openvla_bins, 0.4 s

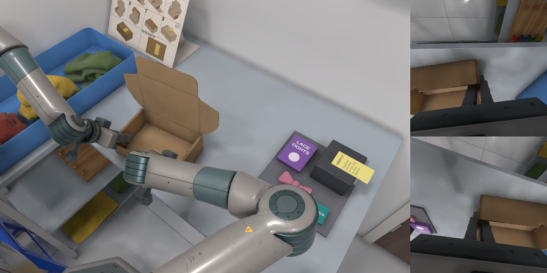R -63 94 913, 33 8 94, -86 -39 33, 8. L -270 2 993, 33 8 94, -86 -39 33, 9. Base. Camera 828, -3 -59 -81

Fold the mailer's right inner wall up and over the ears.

131 129 129 128 126 129 2 131 128 129 128 127 128 0 171 82 128
